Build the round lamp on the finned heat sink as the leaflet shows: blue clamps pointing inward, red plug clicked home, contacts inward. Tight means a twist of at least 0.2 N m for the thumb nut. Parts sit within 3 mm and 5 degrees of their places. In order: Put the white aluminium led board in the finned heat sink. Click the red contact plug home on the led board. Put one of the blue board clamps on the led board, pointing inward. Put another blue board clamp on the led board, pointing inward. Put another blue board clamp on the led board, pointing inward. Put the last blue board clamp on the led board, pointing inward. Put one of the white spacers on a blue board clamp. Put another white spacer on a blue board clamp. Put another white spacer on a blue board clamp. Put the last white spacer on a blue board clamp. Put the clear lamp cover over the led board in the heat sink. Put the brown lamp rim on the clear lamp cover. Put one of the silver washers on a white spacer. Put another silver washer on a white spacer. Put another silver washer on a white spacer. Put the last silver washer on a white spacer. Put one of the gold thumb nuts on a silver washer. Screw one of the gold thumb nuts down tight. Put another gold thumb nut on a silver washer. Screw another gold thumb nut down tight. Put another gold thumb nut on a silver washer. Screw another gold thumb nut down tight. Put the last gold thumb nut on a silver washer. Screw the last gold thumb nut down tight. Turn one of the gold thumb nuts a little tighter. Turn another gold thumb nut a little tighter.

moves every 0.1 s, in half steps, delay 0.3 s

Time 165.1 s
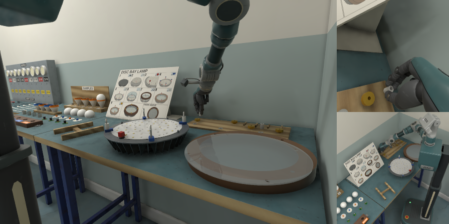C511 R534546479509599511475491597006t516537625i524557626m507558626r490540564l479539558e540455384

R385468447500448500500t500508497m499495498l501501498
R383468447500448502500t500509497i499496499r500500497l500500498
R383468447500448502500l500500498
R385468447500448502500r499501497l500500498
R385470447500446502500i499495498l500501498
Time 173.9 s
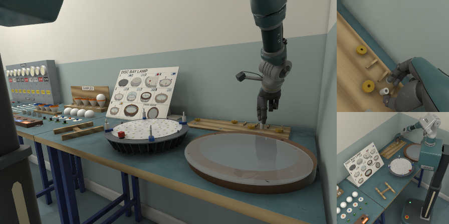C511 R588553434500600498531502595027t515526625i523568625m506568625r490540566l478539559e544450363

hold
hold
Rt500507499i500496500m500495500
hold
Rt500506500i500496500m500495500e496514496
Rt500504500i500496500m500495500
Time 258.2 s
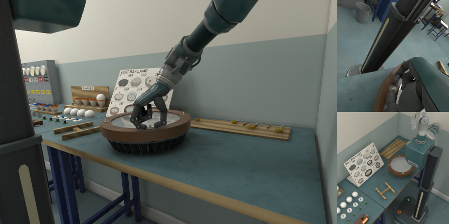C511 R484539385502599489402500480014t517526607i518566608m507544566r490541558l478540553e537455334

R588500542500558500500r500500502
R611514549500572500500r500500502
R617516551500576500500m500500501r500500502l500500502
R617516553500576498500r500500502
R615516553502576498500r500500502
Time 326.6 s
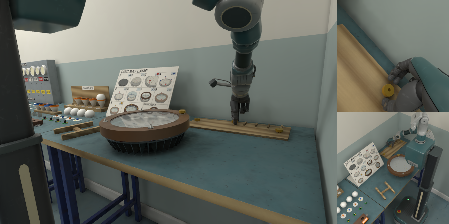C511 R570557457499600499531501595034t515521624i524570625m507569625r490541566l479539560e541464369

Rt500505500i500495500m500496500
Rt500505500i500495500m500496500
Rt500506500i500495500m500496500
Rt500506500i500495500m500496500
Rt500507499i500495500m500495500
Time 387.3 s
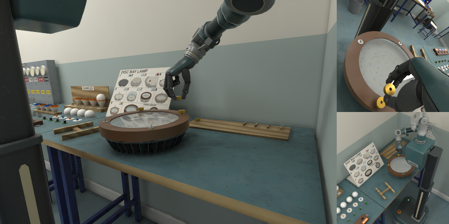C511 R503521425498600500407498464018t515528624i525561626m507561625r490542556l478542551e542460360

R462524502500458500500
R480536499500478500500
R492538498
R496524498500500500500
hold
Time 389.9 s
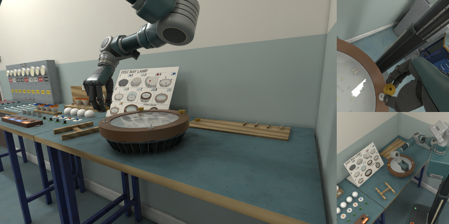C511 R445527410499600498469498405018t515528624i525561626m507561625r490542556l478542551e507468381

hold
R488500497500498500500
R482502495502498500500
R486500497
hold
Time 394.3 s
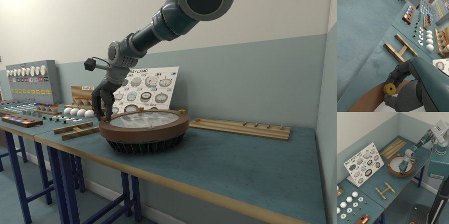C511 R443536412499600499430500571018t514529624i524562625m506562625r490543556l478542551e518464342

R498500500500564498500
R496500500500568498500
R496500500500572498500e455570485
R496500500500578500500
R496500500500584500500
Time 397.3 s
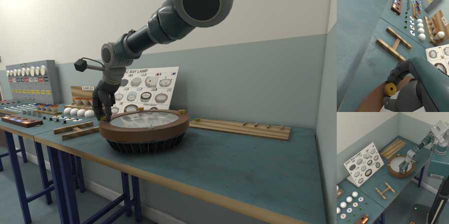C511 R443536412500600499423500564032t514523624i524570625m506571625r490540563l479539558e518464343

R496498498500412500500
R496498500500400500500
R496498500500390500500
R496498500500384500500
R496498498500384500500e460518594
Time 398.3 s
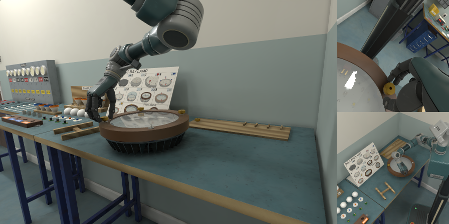C511 R443536412498600500454499411032t514523624i524570625m506571625r490540566l478539559e504472381

R496498500502384498500e462422594
R498498498500386498500e459420584
R498500496500394498500e462434564
R498500496500434498500
hold
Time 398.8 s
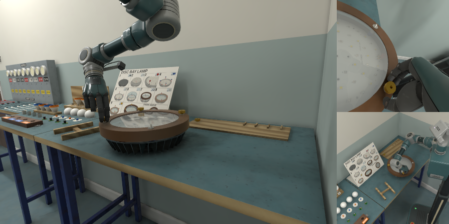C511 R443536413498600500555501417032t514523624i524570625m506571625r490540566l478539559e494457405

R500500498498498500500
hold
R496498498500500500500
hold
hold
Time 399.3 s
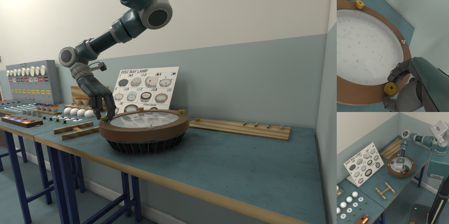C511 R444536412499600499584500445032t514523624i524570625m506571625r490540566l478539559e491452409

R498502498t501503500i500497500m500497500
R500502498t501505500i500495500m500495500
R500502498500504500500i500495500
R498500498500510500500t500504500i500495500m500495500
R498500498500520500500t500504500i500499500m500495500
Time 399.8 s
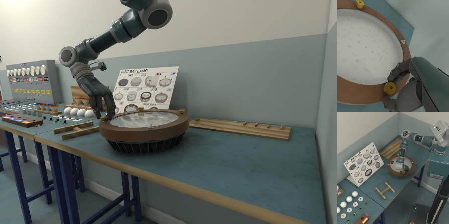C511 R443536412499600499584501445030t515524624i524569625m506569625r490540566l478539559e491453409

R498500498500534500500t500504500m500495500
R498500500500566500500t500501500m501500500
R498500500500596498500t501503499i500496499m500498499
R500502500500610498500t502507498i499494499m500495498r500500498l501501498e541512454
R500502498500614500500t502511497i499493499m499492497r500500497
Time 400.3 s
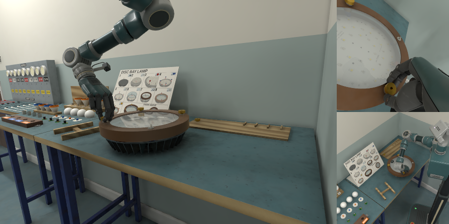C511 R444536412499600499570500429020t515529625i524565626m506564626r490540566l478539559e494454406

R498500498500614502500i499495499l501501497
R498500498500614502500r500500497e553502429
R498500498500614500500r500500497l500500498
R498500498500614500500t501509498i499497499m500495498l500500498
R498502498500612500500t501510497m500494497r500500497l500500498e548490411
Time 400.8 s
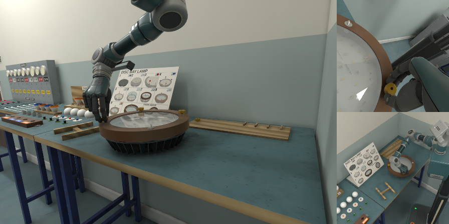C511 R444536412499600499475499403018t515530624i524563625m506563626r490540563l479540556e506457390

R498502498500610500500l500501498
R496500498500602500500i500496499r500501497l500501498
R496500498500590500500m500494498l500501498
R496500498502578500500
R496500498502568500500t501508498i499497499m500495498r500501498l500501499e515482453
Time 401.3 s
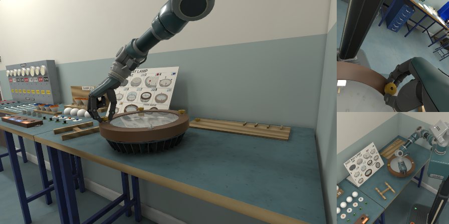C511 R444537412500600498404499473018t515530624i524563625m506564625r490540559l479540553e518454368

R496500498500560500500t501506498i499498499l500501499
R496502498500556500500r500501499
R496500498500556500500m500496499r499502500
R498500498500554500500t502508499
R498500498500554500500t502509498m500495498r500501500
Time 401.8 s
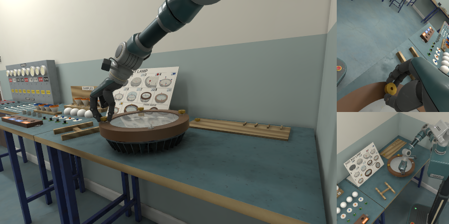C511 R443537412500600498407500538019t515530624i524563625m506563625r490542556l478542551e521451356

R496500498500554500500t502508499m500495498r500500499
R496500498500554500500t502509498i499497500
R496500498500556498500t502510498m500494498
R496500500500560498500t502510497i499496499
R496500500500564500500
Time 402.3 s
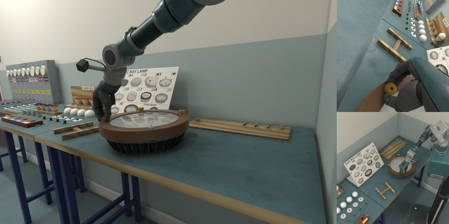C511 R443537412499600498437500578019t515530624i524563625m506564625r490543556l478542551e520456349

R496500500500572500500e480550503
R496500500500580498500
R496500500500588498500
R496500500500594498500
R496500500498596498500e432594532
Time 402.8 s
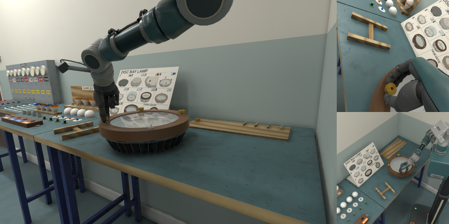C511 R443536412498600499492501600018t515530624i523563625m506564625r490543556l478542551e515470348

R496500500498588498500
R496500498498554498500
R496500498498520498500
hold
Rt503507499i500498500m500495498
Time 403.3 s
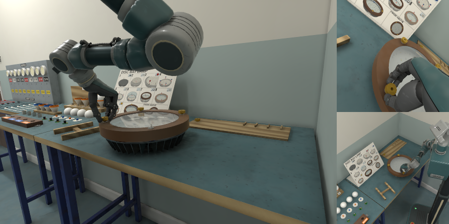C511 R443536412498600500566501575018t514530624i523563625m506564625r490543556l478542551e499491354

Rt502505499i500499500m500496499
R496498498500496500500t500502500i500499500m500499500
R496496498500486500500t499500500i500500499m500501500
R498496498500448500500t500499500i500501500m500501500
R498498500500408500500t500498500i500502500m500502500e582404473
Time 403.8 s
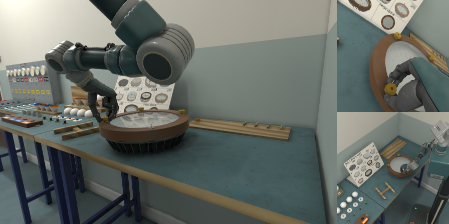C511 R443536412499600499569501573019t515530624i524563625m506564626r490543556l478542551e499491354

R500498498500390500500t500497499i500503500
R500500498500388502500t499495500i500505500m500505500r500499501l500499501
R498498498500396502500t500496500m500504499r500497503
R498498498500408502500i500503500r500498506l501498505
R500498500500420502500r500499504l501499504
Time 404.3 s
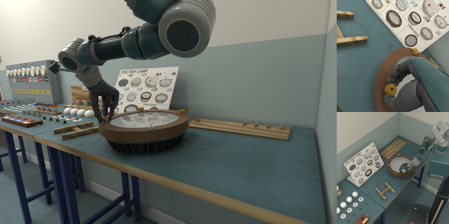C511 R443536412500600498508502600025t515527624i524566625m506567626r490543556l478542551e515470349

R500498500502430502500i500501500r500500503l501499506
R500498500502438502500r500500502e513456521
R498500500500442502500r500500502l500499504
R498498502500446502500r500500502l500500502
R498498500500446500500r500500502
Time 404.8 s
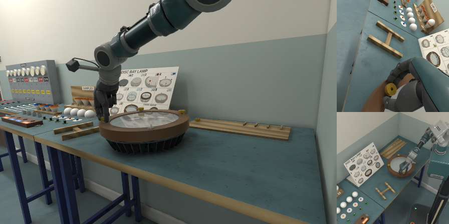C511 R443536411499600498436501577032t515523624i524570625m506570625r490540562l479540557e521455350

R498498498500444500500r500500502
R496500498500442500500r500500502
R496500500500432502500
R496500498500422502500
R494498500500406500500
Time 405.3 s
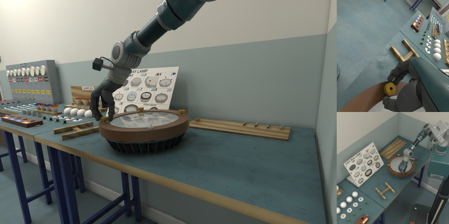C511 R444536412500600498407500536032t515523624i524570625m506570625r490540565l478539560e521450359

R494498500502394500500
R494498500500388502500e462516588
R496498498500386500500
R498498498500384500500
R498500498500386500500e447502585
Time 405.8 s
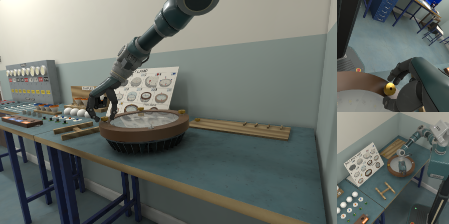C511 R443536412499600499411499455032t515523624i524570625m506571625r490540566l478539560e514455377

R496500498502386498500
R498500498502386498500
R498500498502386498500e448492563
R498500498502386498500
R496500498502384498500
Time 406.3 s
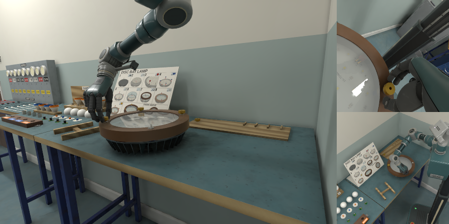C511 R443536412499600499495499400032t515523624i524570625m506571625r490540566l478539560e500456398

R496500498500394500500
R498498498500434500500
R498498500500476498500
hold
hold
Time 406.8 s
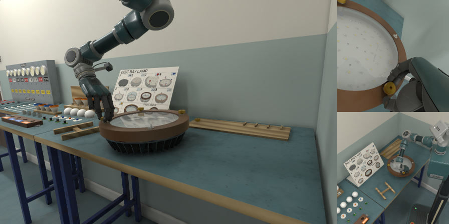C511 R443536412499600498581500442032t515523624i524570625m506571625r490540566l478539560e491453409

R498502498t500502500i500497500m500498500
Rt500504500i500495500m500495500
R500502498502504500500t500504500
R498500498502510500500t500504500i500495500m500495500e504496498
R498500498500520500500t500504500i500495500m500495500
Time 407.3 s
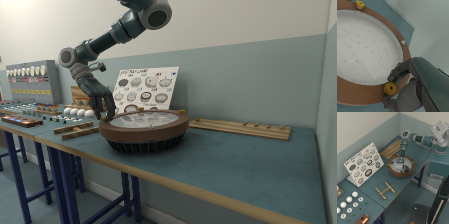C511 R443536412500600498584499445030t515524624i524569625m506570625r490540566l478539560e490453409

R498500500500534500500i500495500m500495500
R498502500500566500500t500504500i499500500m500501500
R498502500500596500500t501503499i499498499m500498499
R498502500500612500500t501507498i499496499m500495498r500500498l501500498e543514453
R498502498500616500500t501509497i499493498m500492497r500500497
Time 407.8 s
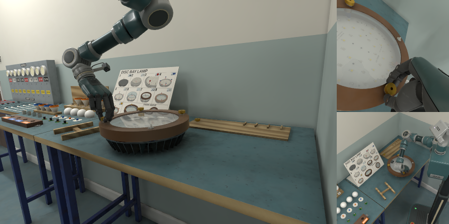C511 R444536412500600499570499429020t515529624i524563626m506564626r490540566l478539560e493454407

R498500498500616500500l501500497e554504435
R498500498500614500500r500500497
R498500498500614500500m499495498r500500497l501500498
R498500498500616500500l500500498e554492411
R498500498502614500500r500500497l500500498
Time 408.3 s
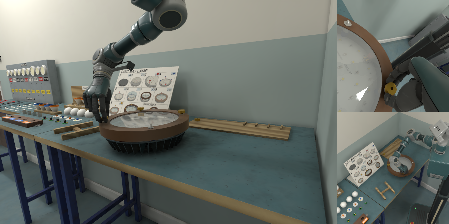C511 R444537412500600498464499407018t515530624i524562625m507564625r490540563l479539557e506456391

R498500498502612500500
R498500498500602500500t502510498r500501497l500501498
R498500498500590500500e524480433
R498500500500578500500
R496500500502568500500r500501498l500501498
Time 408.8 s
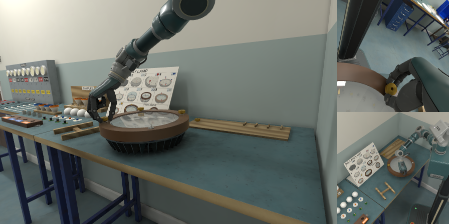C511 R444537412500600498403499475018t514530624i524562625m506564625r490540559l479540554e518454368

R496502498502560498500
R496502498500556498500
R498500498498554500500r499502499l500501499
R496500498500554500500
R496502498500554500500
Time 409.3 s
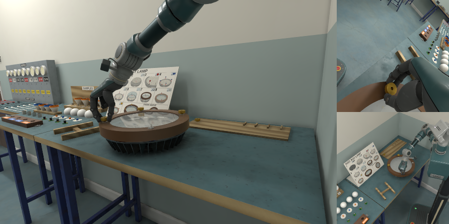C511 R444537412500600499408500540018t515530624i524562625m506563625r490541556l478541551e521451357

R496502498500554500500
R498500498500556498500
R498500498500558498500
R496500500500560498500
R496500500500566500500e486540499
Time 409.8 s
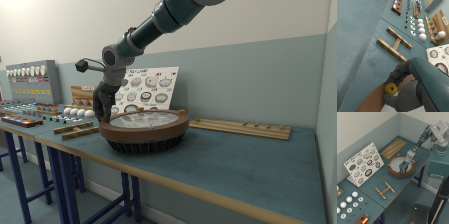C511 R443537412499600498439501579018t514530624i524562625m506563625r490543556l478542551e520457349

R496500500500576500500
R496500500500584498500
R496500500500592498500
R496500500500596498500e440592530
R496500500498596498500
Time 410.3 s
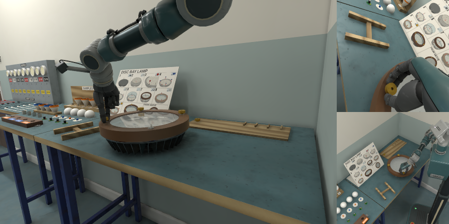C511 R443537412498600498496502600018t514530624i524562625m506564625r490543556l478542551e515471349

R496500498498588498500
R496500498498554498500
R496500498498520498500
hold
Rt502506498i499497499m501497499
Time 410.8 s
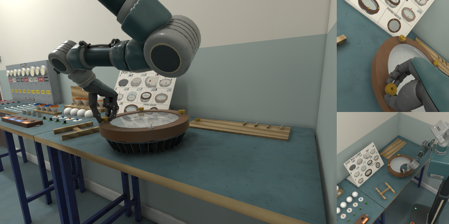C511 R443537412498600499572502569018t514530624i524562625m506564625r490543556l478542551e498492355

Rt502504499
R496498498500496500500t500501500i500499500m500499500
R496496496500484500500t499500500i501500500m499500500
R498496498500446500500t500499500i500501500m499501500e553446485
R498498498500408500500t500498500i500501500m500501500
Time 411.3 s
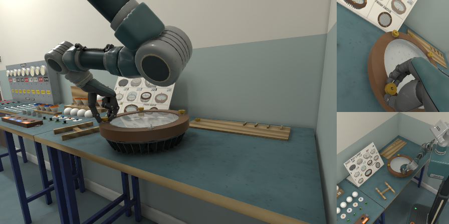C511 R443537412499600498573502569019t515530624i524563625m506564625r490543556l478542551e498492356

R500500498500388500500t500497500i499502500m500502500
R500500498500386502500t500495500i500506500m500505500r500499501l500499501
R498498498500394502500i499506500r500499502l501497503e556394475
R498498498500404502500m501503500r500498506l500499503
R498498500502416502500i500501500r500499504l501499505
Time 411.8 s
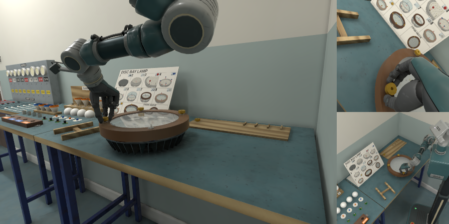C511 R443537412500600497502503600026t514526624i524566626m505568626r490543556l478542551e515471349

R500498502502426502500r501497504l501499504
R500498500500436502500r501498503l501499502
R498498500500442502500r500499503l500500502
R498500500500446502500l500500502
R498500502500446500500r500500502
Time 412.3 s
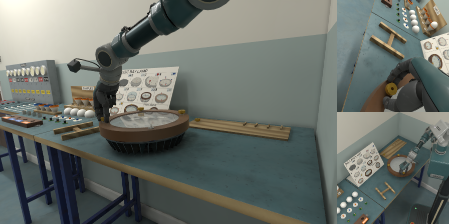C511 R443537411500600498433502575032t515523624i524570626m506570625r490539562l479539557e521455350

R496498500500446500500r500500502l500500502
R496498498500442502500r500501501
R496500498500434502500r500501501e493496542
R496500500500424500500
R496498500500408500500
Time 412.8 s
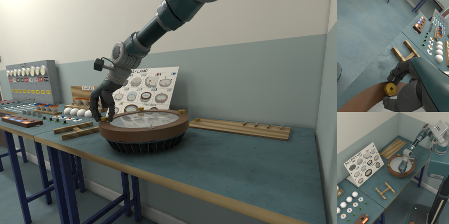C511 R444537412500600498404500527032t515523624i524570626m506570625r490540565l478539559e521450359

R494498498500394502500
R494498498500388502500e462514590
R496498500502384500500
R498498500502384500500
R498500498500384500500e444504587
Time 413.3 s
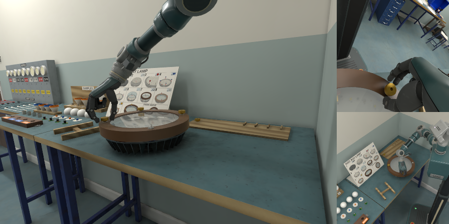C511 R443537412499600498414498449032t515523624i524570626m506570625r490540566l478540560e514454377

R498500498500384498500
R498500498502384498500
R496500496502384498500e446492565
R498500498502384498500
R498500500502384498500
